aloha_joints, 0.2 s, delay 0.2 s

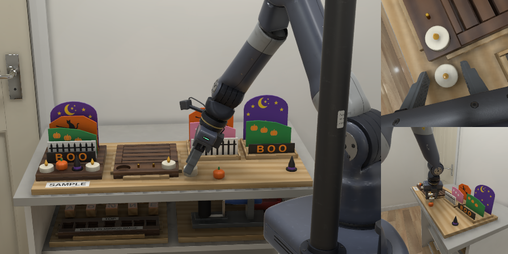R joints -22 38 104 45 24 99, 460 232 47, 19 39 -90, 90 -44 0, 53. Torso joints 512. Camera -976 774 708, 88 -33 -34, -36 -93 -1
[-0.383, 0.667, 1.815, 0.791, 0.425, 1.720, 0.48, 0.512]

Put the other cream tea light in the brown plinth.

[-0.382, 0.671, 1.817, 0.799, 0.421, 1.711, 0.48, 0.512]
